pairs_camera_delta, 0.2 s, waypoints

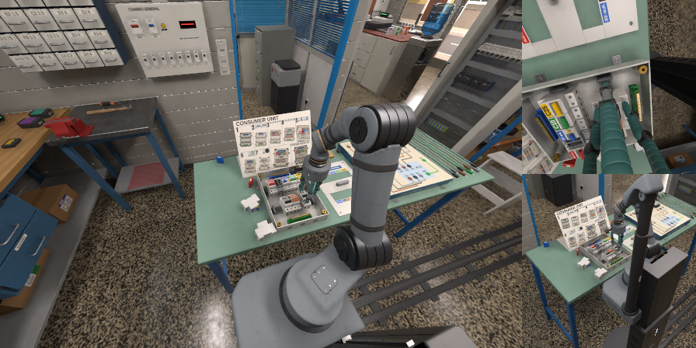R 211 91 801, 2 68 73, 72 50 -49, 53. Base. Camera 735, 0 -68 -73

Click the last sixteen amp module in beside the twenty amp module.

position x=-2 y=+0 z=+0 rotation rx=+0.0 ry=-0.4 rz=+0.3 grip=-13
